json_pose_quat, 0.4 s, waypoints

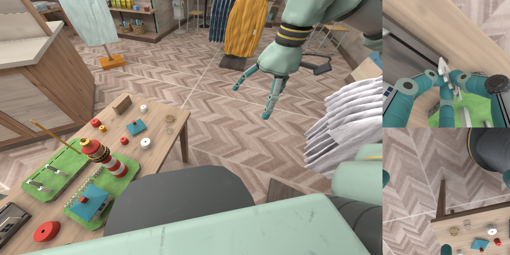R 383 -279 1082, 0 0 -100, -23 97 0, 142, tips 0 -82 147, 71 41 147, -71 41 147. L 294 688 810, 0 -1 -100, 79 61 -1, 0, tips 0 13 144, 5 -2 145, -5 -2 145. Base. Camera 98 -11 1337, 61 -10 -79, -17 -99 0
{"right": {"position": [0.383, -0.279, 1.082], "rotation": [0.000, 0.117, -0.993, 0.002], "gripper": 0.142, "thumb": [0.000, -0.082, 0.147], "index": [0.071, 0.041, 0.147], "middle": [-0.071, 0.041, 0.147]}, "left": {"position": [0.294, 0.688, 0.810], "rotation": [0.004, 0.443, 0.896, -0.006], "gripper": 0.000, "thumb": [0.000, 0.013, 0.144], "index": [0.005, -0.002, 0.145], "middle": [-0.005, -0.002, 0.145]}, "base": [0.000, 0.000, 0.000]}

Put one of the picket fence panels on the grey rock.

{"right": {"position": [0.383, -0.280, 1.082], "rotation": [0.000, 0.116, -0.993, 0.001]}, "left": {"position": [0.348, 0.672, 0.820], "rotation": [0.008, 0.655, 0.756, -0.007], "gripper": 0.016, "thumb": [0.000, -0.004, 0.135], "index": [-0.019, 0.010, 0.126], "middle": [0.019, 0.011, 0.125]}}
